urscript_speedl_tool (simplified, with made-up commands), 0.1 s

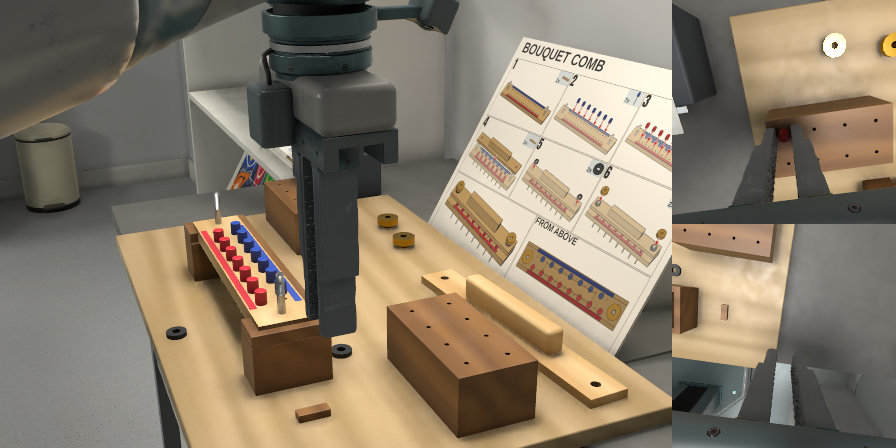R -12 257 522, 0 100 0, 35 0 -94, 18. L -56 349 1155, 0 100 0, 35 0 -94, 18. Camera 441, -1 35 94, 100 3 0

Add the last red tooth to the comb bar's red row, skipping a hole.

right: speedl(in_tool([0.061, -0.046, 0.021, 0.01, -0.01, 0.35]), a=5)
right: rq_move(220)
left: speedl(in_tool([0.000, 0.000, 0.000, 0.00, 0.00, 0.00]), a=5)
left: rq_move(220)
